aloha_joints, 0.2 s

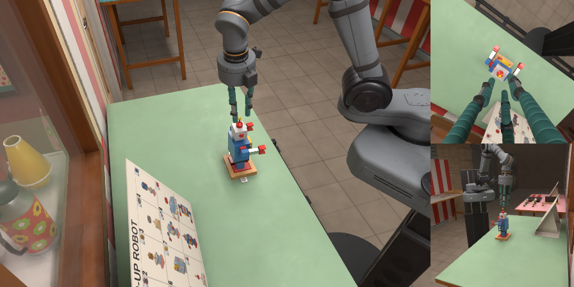R joints -35 5 19 109 -23 65 -120, 473 232 266, 0 -9 -100, -70 -71 7, 36. Torso joints 835. Base. Camera -5 807 881, 50 -50 -71, -72 -69 -3
[-0.617, 0.082, 0.325, 1.899, -0.407, 1.138, -2.088, 0.28, 0.835, 0.000, 0.000, 0.000]

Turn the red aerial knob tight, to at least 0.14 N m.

[-0.530, 0.035, 0.290, 1.958, -0.302, 1.059, -2.386, 0.28, 0.835, 0.000, 0.000, 0.000]
